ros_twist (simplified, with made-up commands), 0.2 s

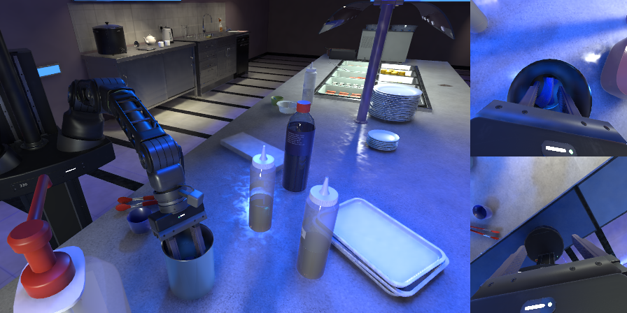R 379 -161 277, 0 0 -100, 0 -100 0, 110. L 784 154 61, 34 -2 -94, -6 -100 0, 44. Camera 1169 -56 577, -66 58 -49, 66 75 0

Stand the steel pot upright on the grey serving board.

right_twist: {linear: {x: 0.000, y: 0.000, z: 0.000}, angular: {x: 0.00, y: 0.00, z: 0.00}}
right_gripper: {position: 0.110}
left_twist: {linear: {x: -0.005, y: 0.000, z: 0.036}, angular: {x: 0.00, y: 0.00, z: 0.00}}
left_gripper: {position: 0.044}
